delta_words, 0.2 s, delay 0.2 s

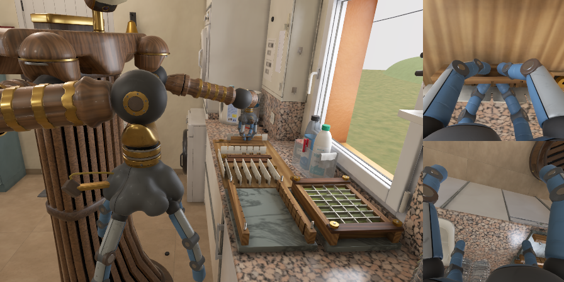R -104 373 413, 0 100 0, 45 0 89, 195, tips 0 -110 179, 109 0 179, 0 109 179, -109 0 179. L 266 640 1799, 0 100 0, -61 0 -79, 26, tips 0 23 179, 22 1 179, -1 -22 179, -22 -1 179. Base. Camera 697, 1 35 94, 100 -4 0

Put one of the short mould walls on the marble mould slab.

R right 0 tipaway 0r500500500 L up 29 near 18 close 18t500493497i491499495m502507496r508502496 B500500500
